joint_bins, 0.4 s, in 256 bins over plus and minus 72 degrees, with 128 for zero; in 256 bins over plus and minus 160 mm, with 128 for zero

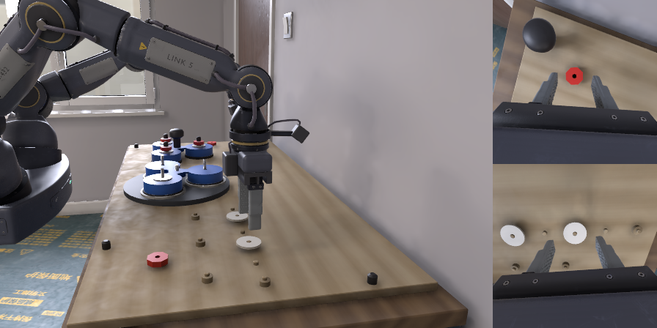R joints 19 46 3 60 -23 70 -13, 581 -407 80, 0 0 -100, 5 -100 0, 64. L joints 8 64 -13 32 -9 60 3, 738 375 78, 33 9 -94, 25 -97 0, 53. Torso joints 518. Base. Camera 448 -1061 358, 18 95 -27, 98 -19 0

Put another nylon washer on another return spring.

129 130 128 130 128 124 128 148 128 128 128 128 128 128 128 122 128 128 128 128
